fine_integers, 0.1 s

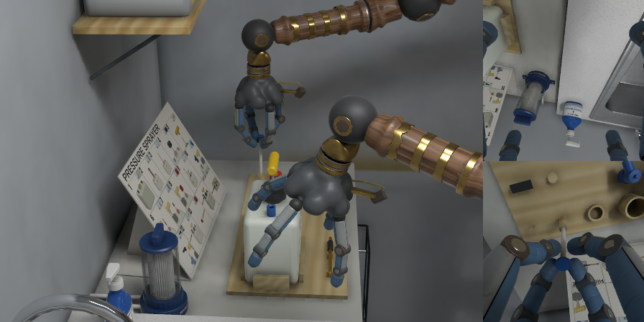R 776 28 175, 0 0 -100, 55 84 0, 18, tips 0 -18 179, 20 0 179, 0 20 179, -20 0 179. L 402 543 268, 36 5 -93, -91 23 -34, 195, tips 0 110 179, 110 0 179, 0 -110 179, -110 0 179. Base. Camera -191 1672 1084, 47 -76 -45, -86 -52 -3
77561,2822,17546,-8927,-30078,6,1785,0,-1773,17905,2018,-26,17903,24,1972,17915,-2004,-4,17899,40247,54295,26803,-17529,21939,-2790,19540,0,10976,17883,10980,0,17880,-1,-10983,17879,-10980,0,17880,0,0,0

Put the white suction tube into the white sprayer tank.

77572,2806,17589,-8927,-30085,0,832,0,-1274,17905,1519,-26,17903,24,1373,17915,-1505,-4,17900,40240,54295,26808,-17528,21939,-2792,19540,0,10979,17881,10986,0,17877,-1,-10986,17877,-10987,0,17877,3,-3,-1
